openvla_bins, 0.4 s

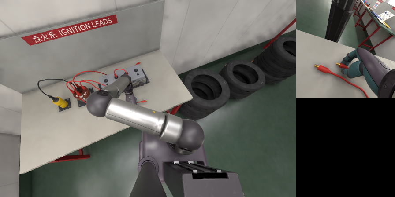R -92 61 881, 15 41 90, 12 90 -43, 10, tips 14 34 125, 25 59 126, 7 60 125, -10 40 60, -21 39 54. Base. Camera 837, 0 -43 -90

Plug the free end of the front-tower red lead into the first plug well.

128 116 103 128 128 128 0 128 128 128 128 128 128 128 128 128 128 128 127 127 129 126 128 128 128
